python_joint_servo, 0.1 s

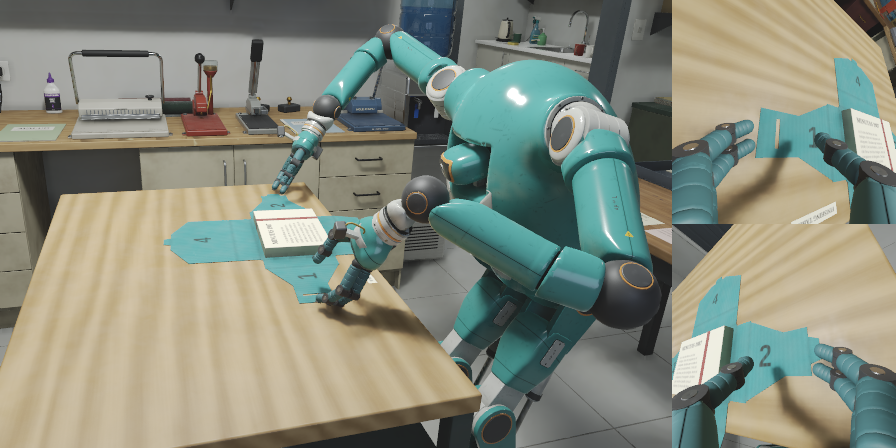R joints 66 111 -71 128 -102 14 -30, 466 -331 879, 58 38 -72, -5 -87 -49, 65, tips 0 -42 146, 12 41 147, -12 39 146. L joints 39 63 -14 125 -117 64 -35, 509 198 880, 52 -46 -72, -6 -86 50, 65, tips 0 42 145, 12 -41 147, -12 -39 146. Torso joints 422. Base. Camera 778 1070 1335, -29 -89 -36, -95 30 4
right.servo_j([1.149, 1.941, -1.247, 2.232, -1.782, 0.244, -0.530])
right.gripper.move(0.065)
right.move_thumb(0.000, -0.042, 0.146)
right.move_index(0.012, 0.041, 0.147)
right.move_middle(-0.012, 0.039, 0.146)
left.servo_j([0.672, 1.095, -0.243, 2.176, -2.044, 1.124, -0.602])
left.gripper.move(0.065)
left.move_thumb(0.000, 0.042, 0.145)
left.move_index(0.012, -0.041, 0.147)
left.move_middle(-0.012, -0.039, 0.146)
torso.move(0.422)
base.move(0.000, 0.000, 0.000)

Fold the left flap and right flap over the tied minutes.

right.servo_j([1.150, 1.930, -1.241, 2.240, -1.831, 0.255, -0.474])
right.gripper.move(0.067)
right.move_thumb(0.000, -0.043, 0.146)
right.move_middle(-0.012, 0.042, 0.147)
left.servo_j([0.681, 1.085, -0.253, 2.181, -2.054, 1.132, -0.588])
left.gripper.move(0.067)
left.move_middle(-0.012, -0.042, 0.147)
